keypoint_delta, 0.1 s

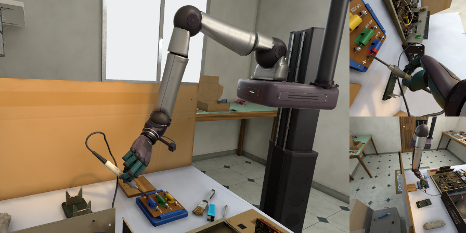R -136 345 698, -67 71 -20, 28 0 -96, 14, tips 16 32 124, 25 61 125, 7 61 125, -10 43 56, -22 42 51. Base. Camera 465, 1 20 98, 100 -7 0

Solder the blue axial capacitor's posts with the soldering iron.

R495503502505499488497499514t502527489i497486495m499487493r500499500l501500500 B500500500
